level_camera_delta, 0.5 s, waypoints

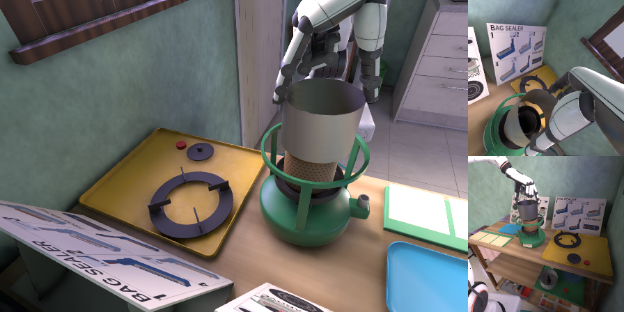R 134 212 395, 0 100 0, -100 0 7, 90, tips 21 -9 177, 22 140 179, 9 64 89, -15 61 80, -31 60 72. Base. Camera 527, -4 65 76, 100 6 0

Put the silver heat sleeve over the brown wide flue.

R498549501500500500485t501519504i500482503m500500500r500500500l501500500 B500500500
